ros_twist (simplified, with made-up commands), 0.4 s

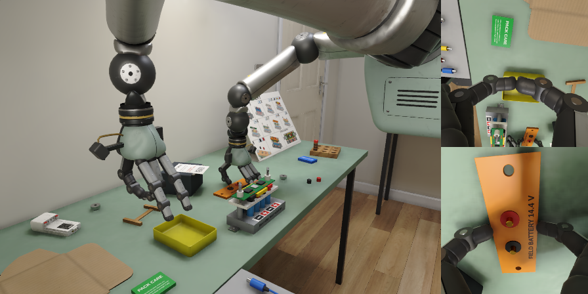R 552 -82 6, 1 0 -100, -100 4 -1, 50, tips 0 -34 130, 23 102 130, 0 33 132, -23 102 130. L 442 398 175, -1 0 -100, 100 0 -1, 0, tips 0 10 128, 23 -91 138, 0 -4 130, -23 -91 138. Base. Camera -1 737 428, 58 -77 -27, -80 -60 -1

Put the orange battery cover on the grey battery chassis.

right_twist: {linear: {x: -0.001, y: 0.000, z: 0.002}, angular: {x: 0.00, y: 0.00, z: 0.00}}
right_gripper: {position: 0.033}
right_thumb: {thumb_x: 0.000, thumb_y: 0.004, thumb_z: -0.006}
right_index: {index_x: 0.000, index_y: -0.008, index_z: 0.008}
right_middle: {middle_x: 0.000, middle_y: -0.001, middle_z: -0.006}
right_ring: {ring_x: 0.000, ring_y: -0.005, ring_z: 0.005}
left_twist: {linear: {x: -0.001, y: 0.000, z: 0.000}, angular: {x: 0.00, y: 0.00, z: 0.00}}
left_gripper: {position: 0.000}
left_thumb: {thumb_x: 0.000, thumb_y: 0.000, thumb_z: 0.000}
left_index: {index_x: 0.000, index_y: 0.000, index_z: 0.000}
left_middle: {middle_x: 0.000, middle_y: 0.000, middle_z: 0.000}
left_ring: {ring_x: 0.000, ring_y: 0.000, ring_z: 0.000}
cmd_vel: {linear: {x: 0.000, y: 0.000}, angular: {z: 0.000}}
